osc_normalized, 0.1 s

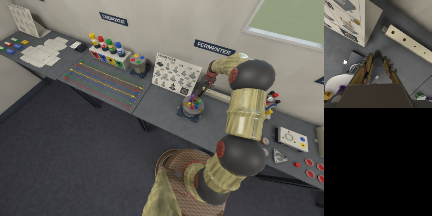R 677 120 921, 0 0 -100, 50 -86 0, 33. Base. Camera 39 218 1722, 40 17 -90, 40 -92 0

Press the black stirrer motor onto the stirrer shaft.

[-0.050, 0.008, 0.130, 0.000, -0.003, 0.042, 0.78, 0.000, 0.000, 0.000]
